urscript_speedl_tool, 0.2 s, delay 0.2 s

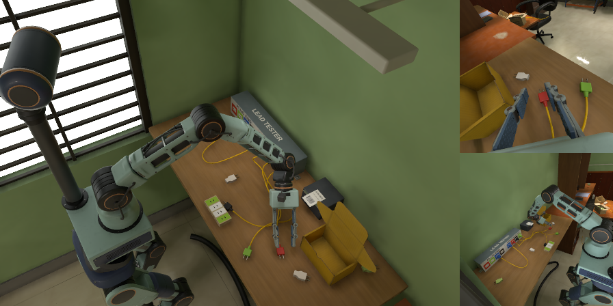R 213 1307 698, 4 67 -74, -100 0 -6, 44. Base. Camera 1378, 1 76 64, 100 -1 0

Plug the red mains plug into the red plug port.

speedl(in_tool([-0.027, 0.019, 0.023, 0.03, 0.00, -0.02]), a=5)
rq_move(174)
set_base([0.000, 0.000, 0.00])
